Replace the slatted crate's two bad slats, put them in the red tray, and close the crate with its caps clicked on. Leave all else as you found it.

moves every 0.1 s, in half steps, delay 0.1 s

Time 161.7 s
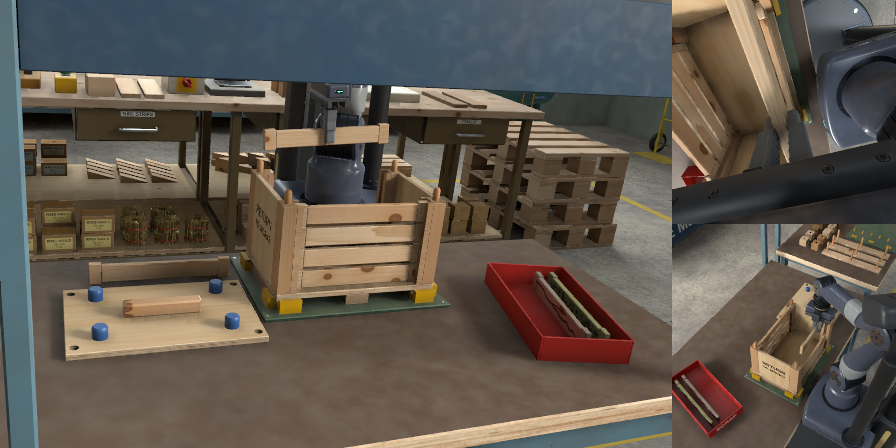C520 R510594624507600503465500594011e519510702

R508554501
R500544498
R498530498
R494516499
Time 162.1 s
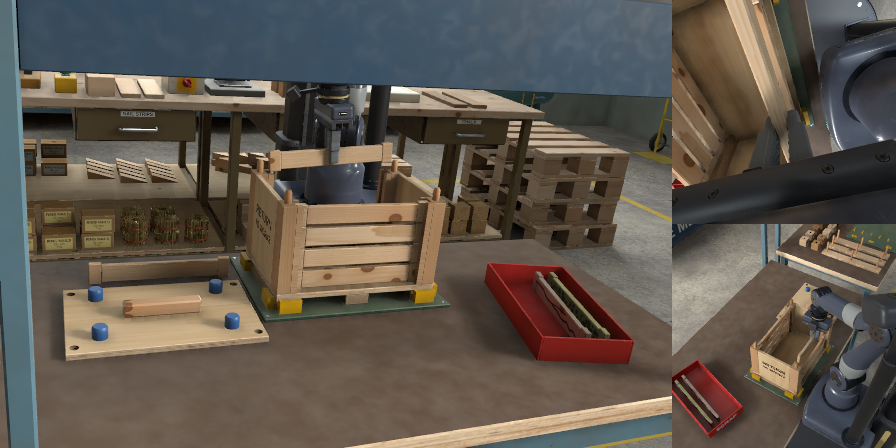C520 R511603624507600503465500594011e518509698

R491508495
R491506495498500502500
R496510497499500506500
R498514500497500510500
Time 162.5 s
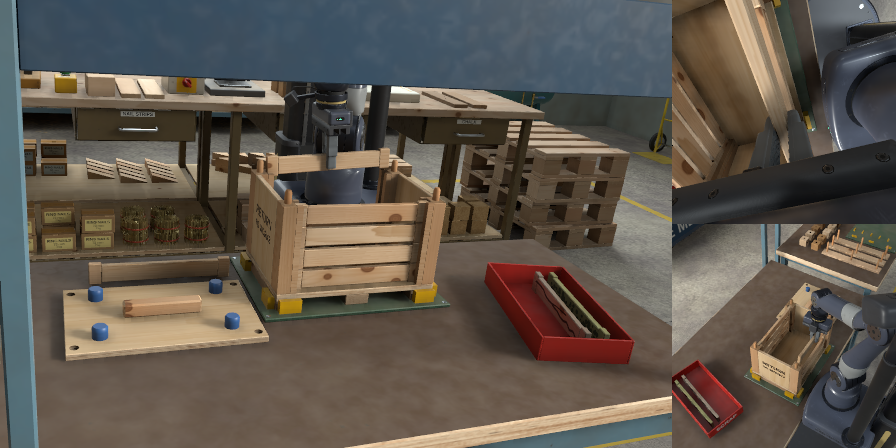C520 R510605624505600502465500594011e518509697

R498518500495500511500
R500518500
R502516500
R502510502
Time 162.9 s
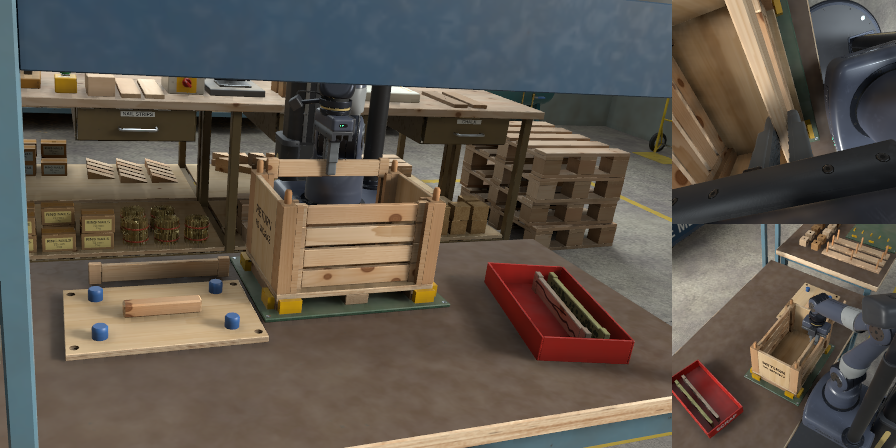C520 R510609624500600500465500594011e517509697

hold
hold
hold
R500510500
R500524498
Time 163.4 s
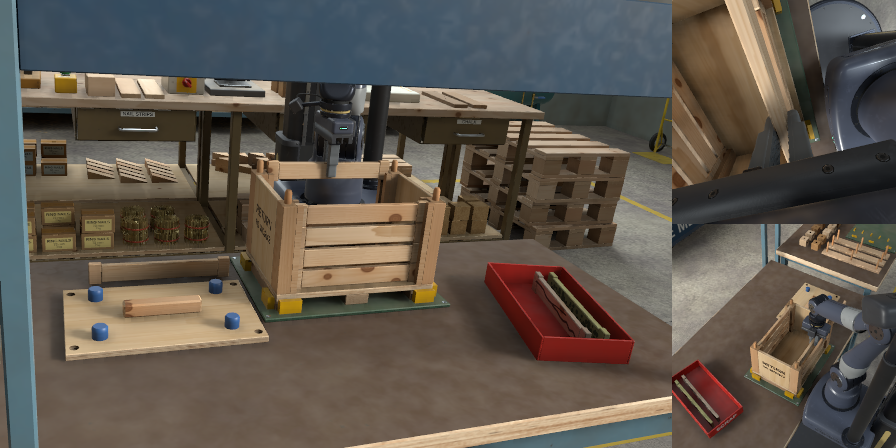C520 R510610624500600500465500594011e517509697

R500546498
R500560500
R500560500
R500548500
